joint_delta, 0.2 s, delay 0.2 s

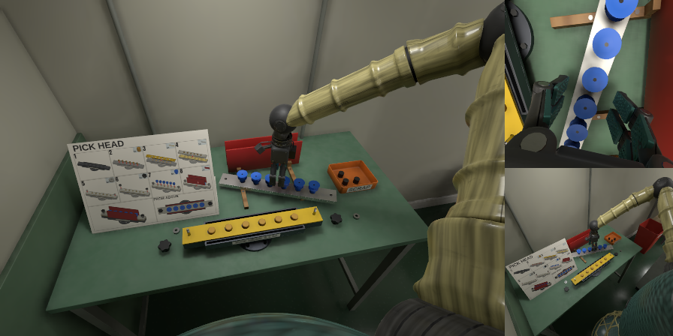R joints 128 49 28 113 103 53 -10, 663 -349 948, 0 0 -100, 83 -55 0, 71. Torso joints 724. Base. Head -22 44. Camera 126 -32 1577, 67 -27 -70, -37 -93 0

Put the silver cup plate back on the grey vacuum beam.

R469492495492479472513500 B500500500
